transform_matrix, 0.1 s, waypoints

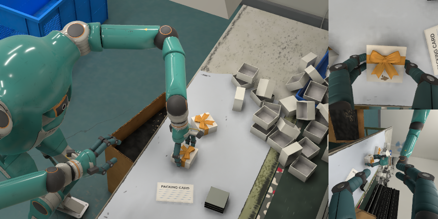R 443 -94 953, 30 91 -29, -7 32 94, 57, tips 0 -38 146, 12 36 147, -12 36 147. L 599 136 779, 20 1 -98, 0 -100 -1, 77, tips 0 53 146, 12 -41 147, -12 -41 147. Camera 968 -868 2157, -28 62 -73, 89 45 4
right matrix: -0.952 -0.073 0.297 0.443 0.260 0.321 0.911 -0.094 -0.162 0.944 -0.286 0.953; gripper: 0.057; thumb: 0.000 -0.038 0.146; index: 0.012 0.036 0.147; middle: -0.012 0.036 0.147
left matrix: 0.980 0.001 0.200 0.599 -0.001 -1.000 0.006 0.136 0.200 -0.006 -0.980 0.779; gripper: 0.077; thumb: 0.000 0.053 0.146; index: 0.012 -0.041 0.147; middle: -0.012 -0.041 0.147

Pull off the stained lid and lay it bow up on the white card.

right matrix: -0.941 -0.107 0.320 0.437 0.297 0.185 0.937 -0.091 -0.159 0.977 -0.142 0.947
left matrix: 0.980 0.001 0.200 0.600 0.000 -1.000 0.006 0.135 0.200 -0.006 -0.980 0.781; gripper: 0.057; thumb: 0.000 0.037 0.145; index: 0.012 -0.029 0.145; middle: -0.012 -0.029 0.145
